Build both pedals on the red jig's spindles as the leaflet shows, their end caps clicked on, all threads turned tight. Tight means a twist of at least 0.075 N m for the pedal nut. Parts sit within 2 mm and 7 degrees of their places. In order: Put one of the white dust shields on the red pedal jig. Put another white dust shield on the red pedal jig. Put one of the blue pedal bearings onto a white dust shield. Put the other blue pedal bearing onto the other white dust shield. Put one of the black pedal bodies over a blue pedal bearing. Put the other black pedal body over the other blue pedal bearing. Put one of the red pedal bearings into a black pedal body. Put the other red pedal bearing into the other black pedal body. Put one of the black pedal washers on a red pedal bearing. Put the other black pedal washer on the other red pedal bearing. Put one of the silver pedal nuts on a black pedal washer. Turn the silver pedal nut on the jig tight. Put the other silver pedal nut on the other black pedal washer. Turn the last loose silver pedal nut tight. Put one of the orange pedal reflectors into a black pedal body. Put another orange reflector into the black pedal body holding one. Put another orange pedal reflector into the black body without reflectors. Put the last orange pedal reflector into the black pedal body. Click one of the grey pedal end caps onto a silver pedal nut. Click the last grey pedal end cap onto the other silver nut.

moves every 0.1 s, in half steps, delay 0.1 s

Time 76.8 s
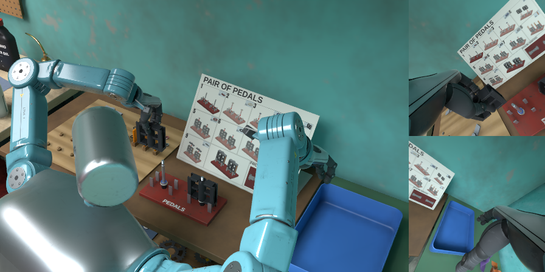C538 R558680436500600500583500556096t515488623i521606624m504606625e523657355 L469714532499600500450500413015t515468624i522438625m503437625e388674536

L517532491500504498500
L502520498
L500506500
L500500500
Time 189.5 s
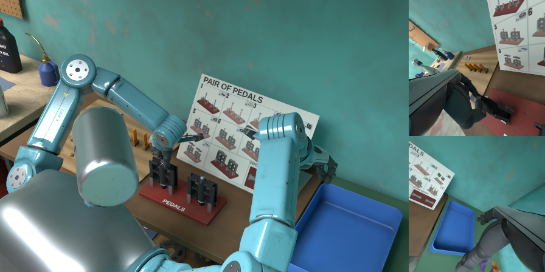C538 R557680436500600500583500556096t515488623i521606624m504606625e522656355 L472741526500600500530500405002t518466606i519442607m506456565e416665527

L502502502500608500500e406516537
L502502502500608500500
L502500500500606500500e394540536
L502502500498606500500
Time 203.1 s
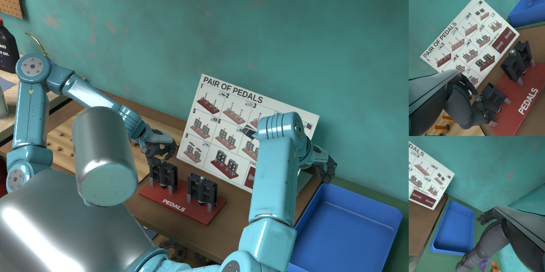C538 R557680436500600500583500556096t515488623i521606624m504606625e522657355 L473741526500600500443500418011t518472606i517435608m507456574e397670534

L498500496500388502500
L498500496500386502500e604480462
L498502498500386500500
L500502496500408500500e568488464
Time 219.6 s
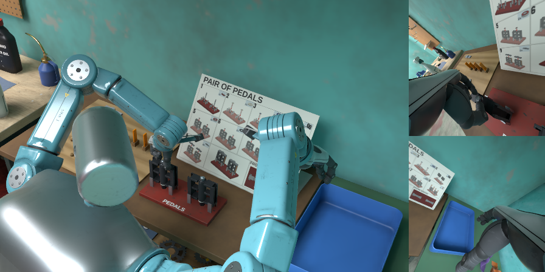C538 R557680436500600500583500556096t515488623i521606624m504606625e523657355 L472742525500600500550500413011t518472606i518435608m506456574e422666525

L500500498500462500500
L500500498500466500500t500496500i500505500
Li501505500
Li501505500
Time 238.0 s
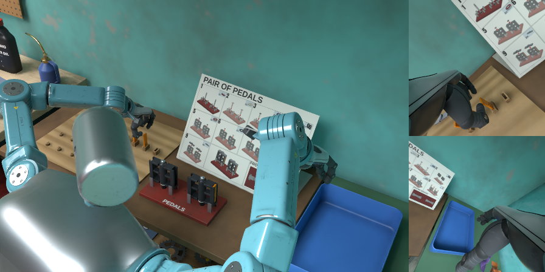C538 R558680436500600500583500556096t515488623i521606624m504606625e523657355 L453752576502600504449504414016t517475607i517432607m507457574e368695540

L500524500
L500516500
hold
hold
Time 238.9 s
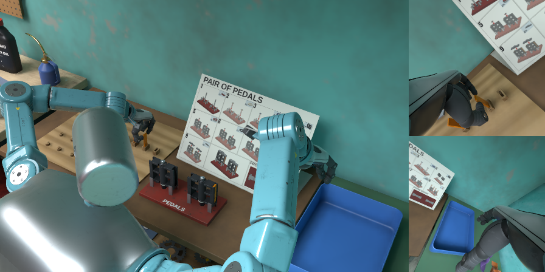C538 R557680436500600500583500556096t515488623i521606624m504606625e523657355 L453755576502600504449504414009t517471607i517436608m507457574e368696540

Li501506500
Li501506500
Lt500498499
Lt500500499i500502498m500500499
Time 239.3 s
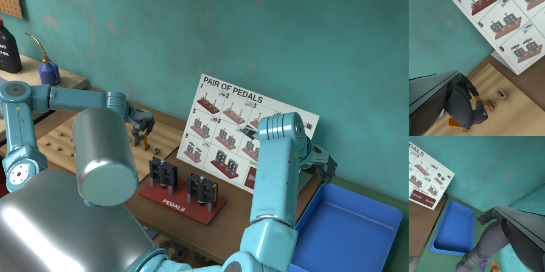C538 R557680436500600500583500556096t515488623i521606624m504606625e523657355 L453755576502600504449504414006t518470607i518441609m507457574e368696540

Lt500498498i501503497m500500497
hold
Lt500496499i501504499m500500497
Lm500500497
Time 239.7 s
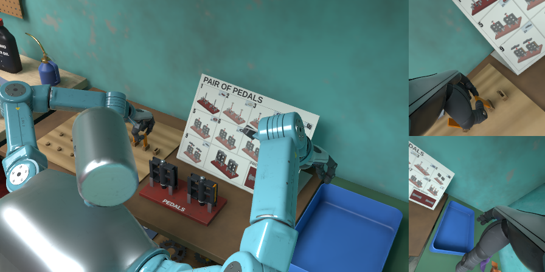C538 R557680436500600500583500556096t515488623i521606624m504606625e523657355 L453755576502600504449504414005t518469606i519441608m507457572e368696540

Lm500500497
L500490500i500505498m500500497
L500472500
L502450496m500500497
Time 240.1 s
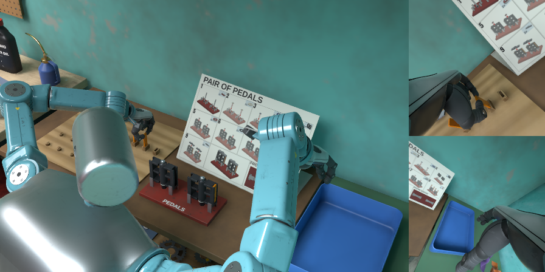C538 R557680436500600500583500556096t515488623i521606624m504606625e523657355 L453753576502600504449504414004t518468607i518441609m507457568e368696540

L508432492
L529434478
L559452455m500499498
L579470440e572456508
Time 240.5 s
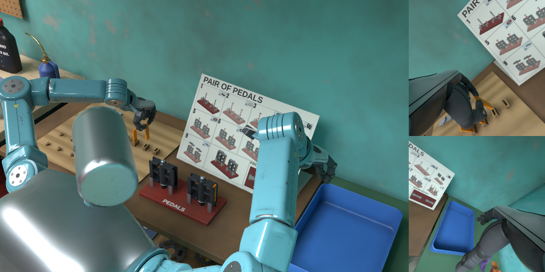C538 R557680436500600500583500556096t515488623i521606624m504606625e523657355 L459740571502600504449504414004t518468607i518441609m507456566e373690540

L586478433500502500500e580454504
L580476428e580456498
L572476422e578462494
L565476415e573464490
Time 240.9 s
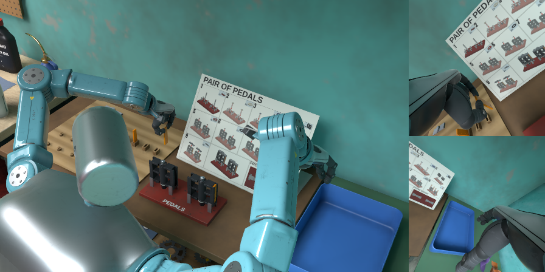C538 R557680436500600500583500556096t515488623i521606624m504606625e523657355 L476736556502600504449504414004t518468607i518441609m507456564e389681540

L557478409498502500500e569464484
L545478404e563464479
L538478400e559464475
L532478398e558464471
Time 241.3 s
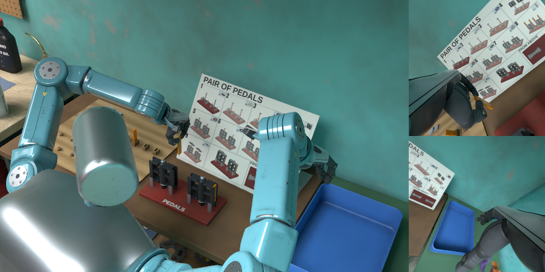C538 R557680436500600500583500556096t515488623i521606624m504606625e523657355 L487731537502600503448504415004t518468607i518441609m507456564e403674536

L528480397500502500500e558464465
L525482407
L518486427
L511490453
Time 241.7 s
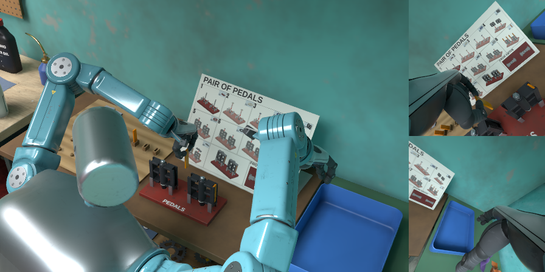C538 R558680436500600500583500556096t515488623i521606624m504606625e523657355 L492727518502600504447504415004t518468607i518441609m507456564e414667530

L505496480
hold
hold
L500500500
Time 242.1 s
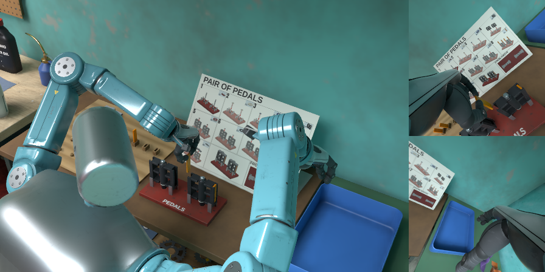C538 R557680436500600500583500556096t515488623i521606624m504606625e523657355 L493727515502600503447504415004t518468607i518441609m507456564e416666528

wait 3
L506502494500498500500
L513504487
L513508489
L506512496
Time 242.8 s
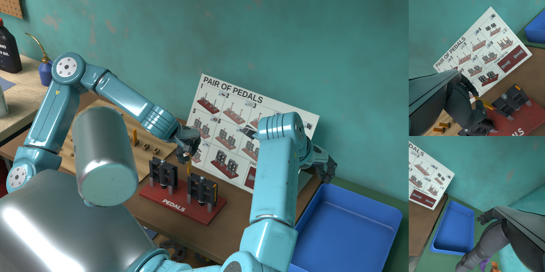C538 R557680436500600500583500556096t515488623i521606624m504606625e523657355 L494727513502600503448504415004t518468607i518441609m507456564e418666527

L500514500
L498514500
hold
hold
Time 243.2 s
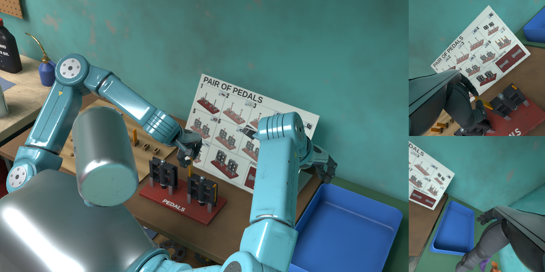C538 R557680436500600500583500556096t515488623i521606624m504606625e523657355 L494730513502600503448504415004t518468607i518441609m507456564e419667528

L500500500
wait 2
L500522500
L500544500
L500554500e518518505
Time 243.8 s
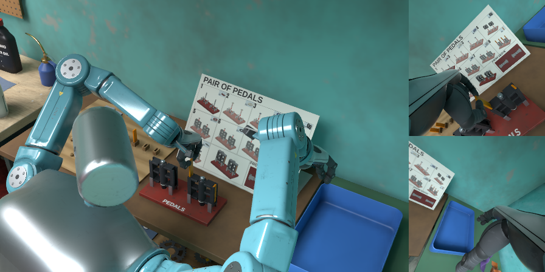C538 R557680436500600500583500556096t515488623i521606624m504606625e523657355 L494733513502600503448504415004t518468607i518441609m507456564e420669529

L500550500e516514503
L500536500
L500522500
L500510500t499499499i501506497
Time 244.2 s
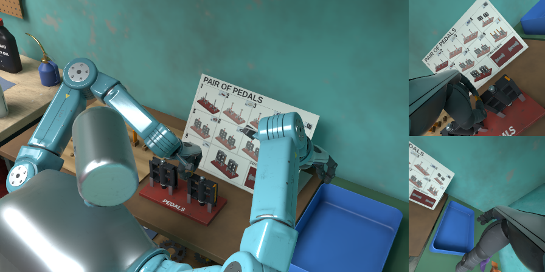C538 R557680436500600500583500556096t515488623i521606624m504606625e523657355 L495742513502600503448504415004t518468607i518441609m507456564e423672530

hold
hold
hold
Li501505497
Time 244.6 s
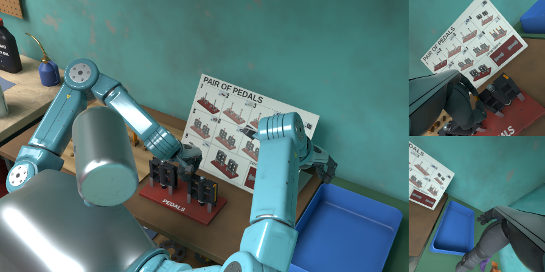C538 R557680436500600500583500556096t515488623i521606624m504606625e523657355 L495743513502600503448504415005t518468607i518441609m507456564e423672530

Li501502499
Lt500501500i500499500
L500498500
L500478500t500502500i499498500
L498456504t500503500i499498499
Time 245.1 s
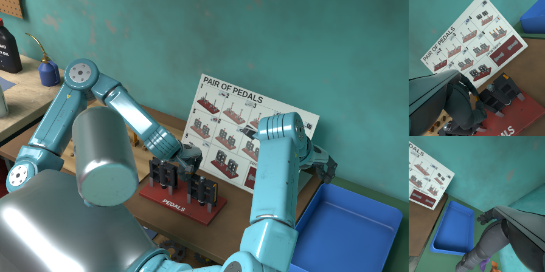C538 R557680436500600500583500556096t515488623i521606624m504606625e523657355 L494742513502600503448504415006t518469607i518440609m507456564e422671529

L487444515t500505501i500496499
L474446533t499507501i499492499m500501504
L457474556t499504500m500501507e433498520
L444502573t500501499m500501507e420514530
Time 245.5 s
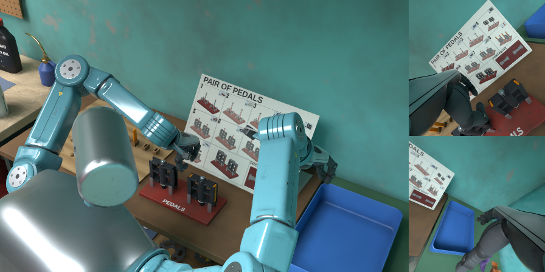C538 R558680436500600500583500556096t515488623i521606624m504606625e523657355 L491731518502600503448504415015t517475608i517434608m507456566e412669531

L437518583i500499500m500500506e412530535
L437522585e410536531
L437522583
L437520583
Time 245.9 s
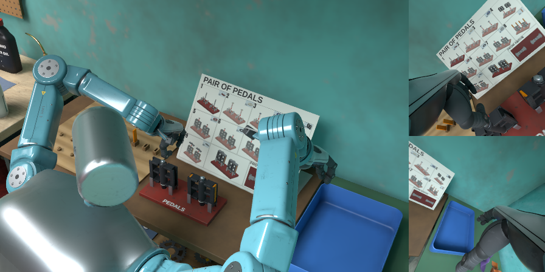C538 R558680436500600500583500556096t515488623i521606624m504606625e523657355 L478735535502600503448504415016t517475607i517431608m507457573e393676538

L435520583
L435522583e418540503
L437522583
L437520583
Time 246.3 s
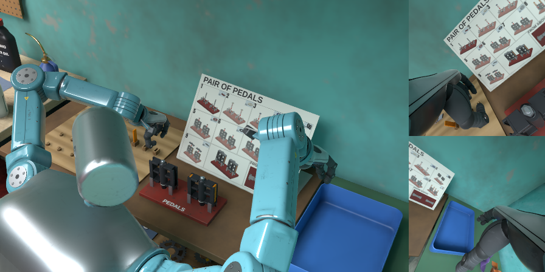C538 R557680436500600500583500556096t515488623i521606624m504606625e523657355 L464739552502600503448504415016t517475606i517432608m507457574e376685539

L437520583
L437520583
L437520583
L440518579
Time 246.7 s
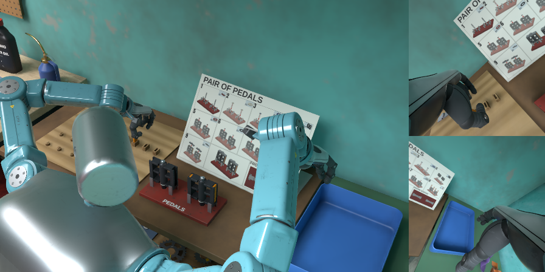C538 R557680436500600500583500556096t515488623i521606624m504606625e523657355 L451744569502600503448504415016t517475606i517432608m507457574e363695537

L450516565
L463512548
L481506525
hold
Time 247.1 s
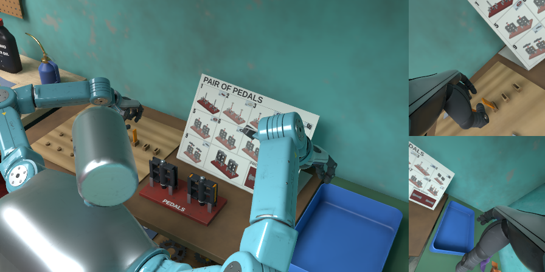C538 R557680436500600500583500556096t515488623i521606624m504606625e523657355 L442747581502600503448504415016t517475606i517432608m507457574e358700536

L500500500
hold
hold
L508512500
L516524503
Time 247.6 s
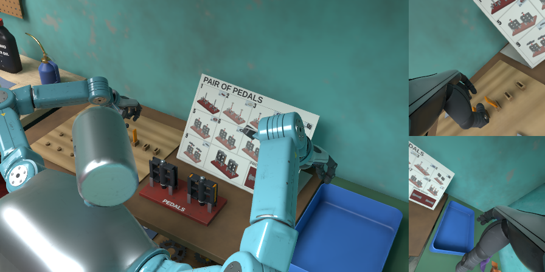C538 R557680436500600500583500556096t515488623i521606624m504606625e523657355 L441747582502600503448504415016t517475606i517432608m507457574e358700536

L514530503500502500500
L506528502
L500526500
L500524500
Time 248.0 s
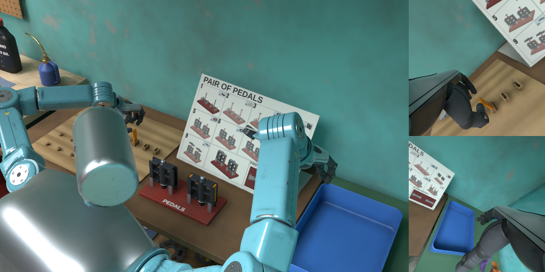C538 R557680436500600500583500556096t515488623i521606624m504606625e523657355 L444753582502600503447504415016t517475606i517432608m507457574e360701537

L500516500
hold
hold
hold
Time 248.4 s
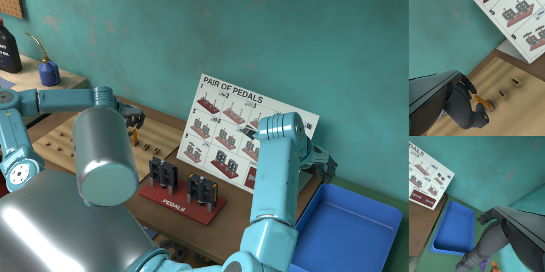C538 R557680436500600500583500556096t515488623i521606624m504606625e523657355 L444755582502600503447504415016t517475606i517432608m507457574e360701537

Lt500495500i500505500
hold
Li500505500
Li500505500
Lt500499500i500505500
